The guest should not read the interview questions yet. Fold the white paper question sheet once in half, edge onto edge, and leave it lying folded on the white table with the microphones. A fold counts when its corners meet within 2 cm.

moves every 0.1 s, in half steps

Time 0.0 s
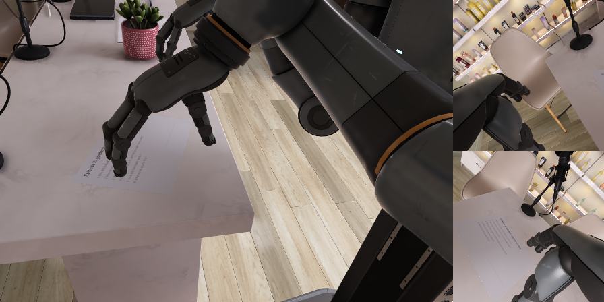C537 R485576432500600499406499465096t517487622i529606624m506607625r482607621e558587404 L485566339500600500593500535096t517513622i529394623m506393625r482393621e546528264

hold
Lt507496501i500497499m500499500
Lt537474501i501488494m500491498r500496499
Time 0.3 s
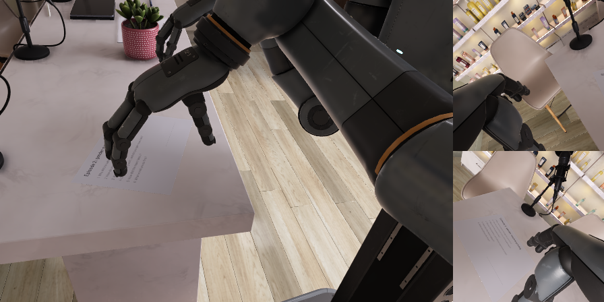C537 R485576432500600499406499465096t517487622i529606624m506607625r482607621e558587404 L485566339500600500593500535096t519512622i529393623m506393625r482393621e546528265

Lt558444488i503473483m500475493r499487495
Lt550419467i504469477m500463483r497473485
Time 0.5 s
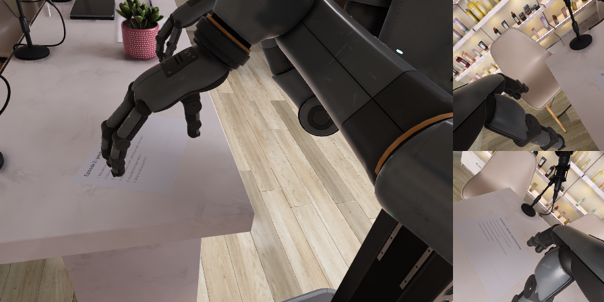C537 R485576432500600499406499465096t517487622i529606624m506607625r482607621e558587404 L485566339500600500593500536090t555488623i530383618m506381623r481388619e546528265

Lt510413454i503477481m500470484r497470480
Lt482437464m500483488
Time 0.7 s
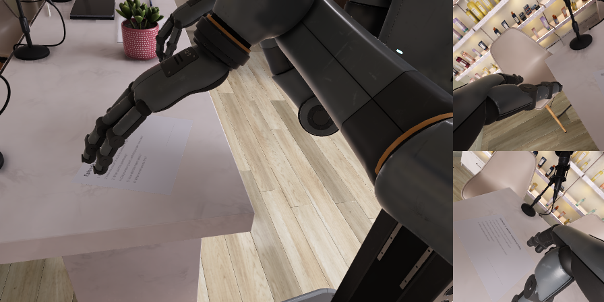C537 R485576432500600499406499465096t517487622i529606624m506607625r482607621e558587404 L485566339500600500593500536053t583430592i532365605m506356610r479366607e546528265

Lt476468482m500491491r499491491
Lt488490495i501496495r500496495
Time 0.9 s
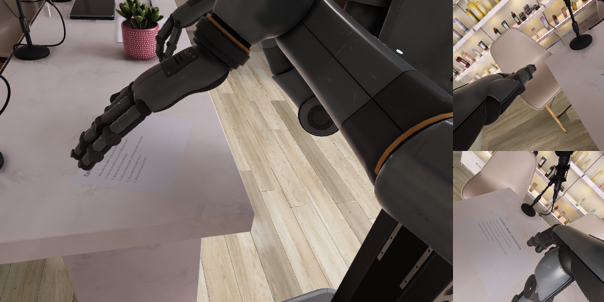C537 R485576433500600499406499465096t517487622i529606624m506607625r482607621e558587404 L485566339500600500593500536028t564400576i533363603m506350605r478358600e546528265

Lt494496498i501494493
R502504508498498504500t500506502i499494501m500494500r501494500e512502509 L501514512500504502500
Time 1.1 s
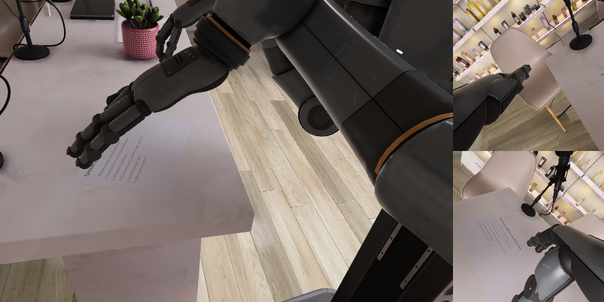C537 R485576433500600499406499465096t517487622i529606624m506607625r482607621e558587404 L485566339500600500593500536027t561398574i533362602m506347601r478356597e546528265

R505510522493494512500t500511502i499489501m500488500r501488500e527504520 L500538530500512506500
R512518533489490517500t500512501i499489501m500488500r501488500e543506525 L501560548499520510500
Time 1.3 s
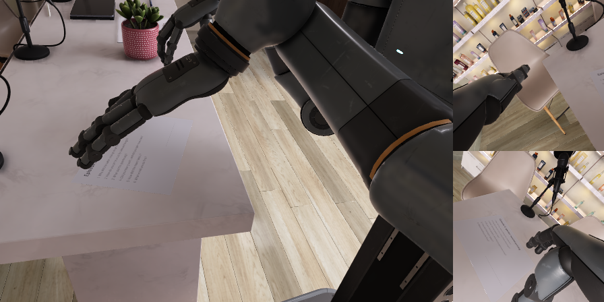C537 R485577434496600497407495463090t517493624i528599625m506601625r483600621e561587406 L485570342498600500595502532027t559397574i533359599m506347601r478356597e546530266

R522524539485486521500t500512500i499488500m500488500r501489500e557504525 L500574560499524514500i500500499
R534526538485486523500t500510500i499488500m500488500r501488500e571502522 L500582564499524516500t500501500
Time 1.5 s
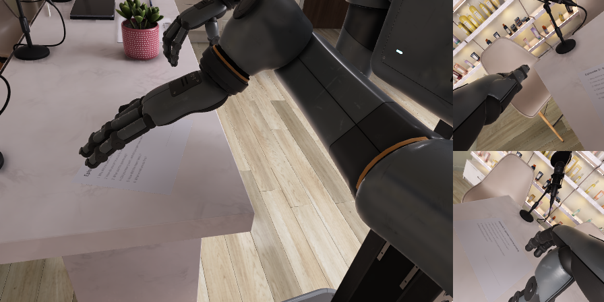C537 R487580438489599491410486459075t517501624i528592625m506593625r483593621e567588409 L485578348493600500597507523027t559397574i533360600m506347601r478356597e545533268

R542528533484488525500t500511500i499489500m500488500r501489500e585498521 L500584564499526514500
R551528521484486525500t500512500i499489500m500488500r501488500e595492516 L498586562499526514500t499500500i500496495
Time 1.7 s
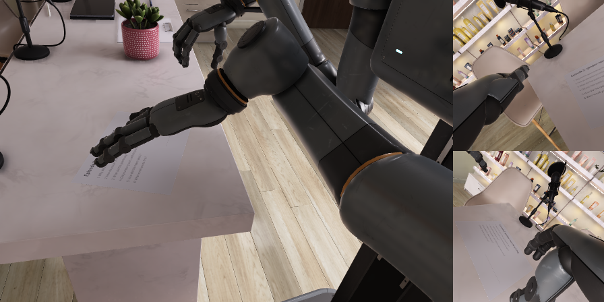C537 R491583442480597485414475456061t517507624i527584625m506585625r484585621e576588411 L485587355488599500598512514026t558397574i533362602m506347601r478356597e544537272

R555530511483486523500t500510500i499488500m500488500r501488500e598482508 L494584560501524514500
R556534503483486523500t500510500i499494500m500493500r501493500e594476502 L495586558501524514500
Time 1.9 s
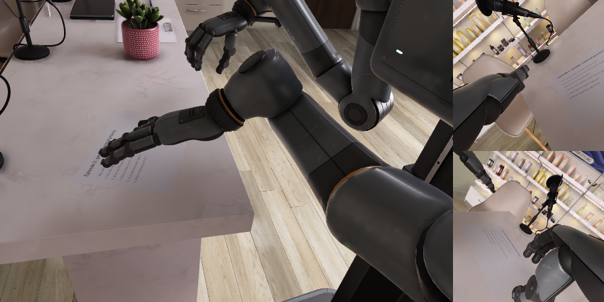C537 R497586443472594478419465454046t517514624i526577625m506577625r485578621e586586412 L484596362483599501598517505027t558397574i533360601m506347601r478356597e544541276

R556536501483486523500t500508500i499495500m500495500r500495500e588472501 L495588556501524514500
R552538507483486523500t500503500m500497500r500497500e577472513 L493590554501522512500
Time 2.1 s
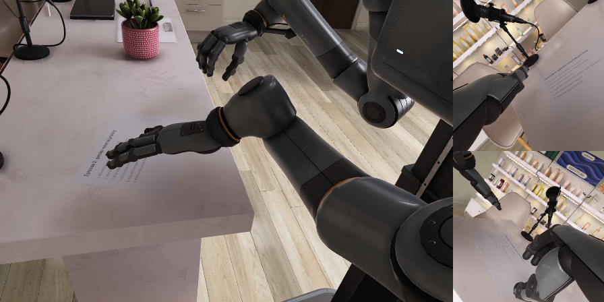C537 R503590443465589471425455452038t517520624i526574625m506574625r485574621e596583412 L483605368478598502597522496027t558397574i533360600m506347601r478356597e544545281

R545542515485486523500t500499500m500499500e563472526 L491590552501520512500
R541548522485486523500t500507498i500495499m500497499e550474535 L491592548499520512500
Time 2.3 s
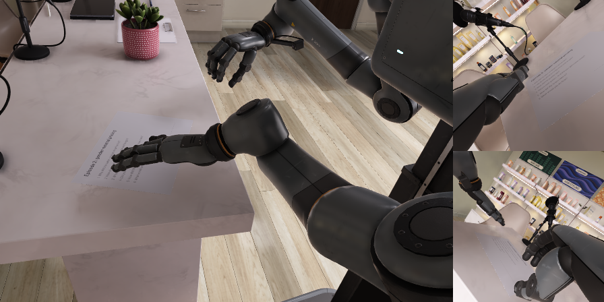C537 R508595445459584465431446451035t517520624i526572625m506572625r485572621e603580415 L482615374474597504596526488027t557397574i533360600m506347601r478356597e544549286

R539552524483486523500t500502500i500499500m500499500e538476542 L492594542499518510500
R539560524483486523500e527478548 L492580530502512506500
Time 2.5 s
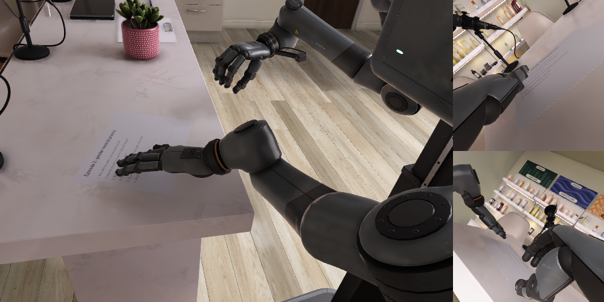C537 R512600447454578457439437451030t517524623i526570624m506571624r485572621e608577419 L481626378471596505594529481027t557397574i533360600m506347601r478356597e545553292

R539568522485486523500i500502500e515482551 L495552514502506504500
R533576518487488519500t500499500e507484554 L500534504
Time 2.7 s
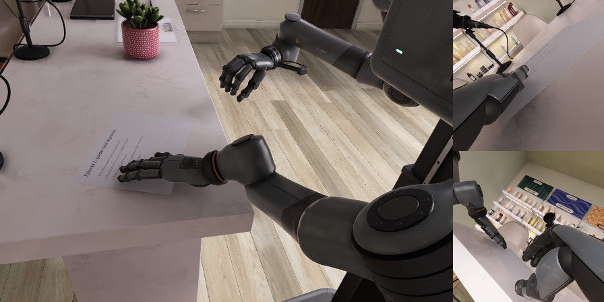C537 R516607449450571450448430452032t517522624i526571625m506571625r485572621e610575425 L481632380470595506593531479027t557397574i533360600m506347601r478356597e546556295

R525582516489492515500e500484562 L506528500
R517572511493496510500e495488552 L506524498
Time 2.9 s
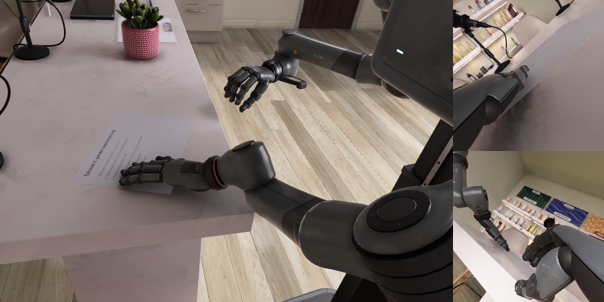C537 R519616451447565446454424454033t517522624i526571625m506571625r485572621e610573431 L481634380469595507592532479029t557397574i533357597m506346600r478356597e547558296

R508548506e494492532 L504524498
R502524502e497496514 L502522498m500502503
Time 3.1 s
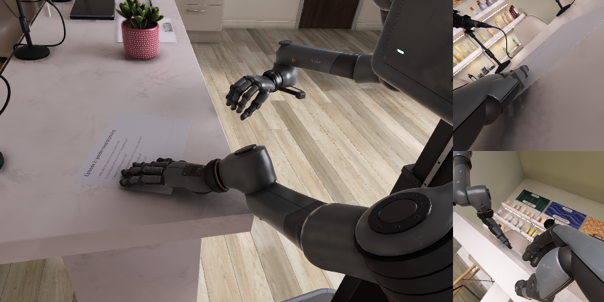C537 R520622451446564445456423454033t517522624i526571625m506571625r485572621e609572435 L481635380467594507592533479030t557397574i534355594m506344598r478354595e548558296

R498508500 L502518498i500504504r500502503
L502516498i499504504r500503504
